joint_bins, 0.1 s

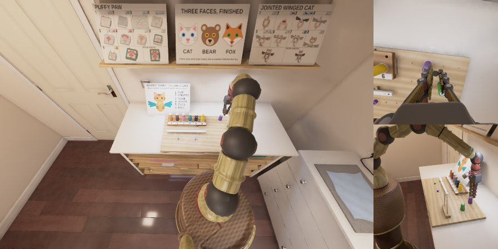R joints 47 40 24 62 0 53 -25, 524 -534 991, -1 0 -100, -37 -93 1, 15. Torso joints 328. Base. Camera 43 147 1812, 52 -30 -80, -50 -87 0

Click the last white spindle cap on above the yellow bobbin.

122 122 130 134 128 127 138 0 128 128 128 128
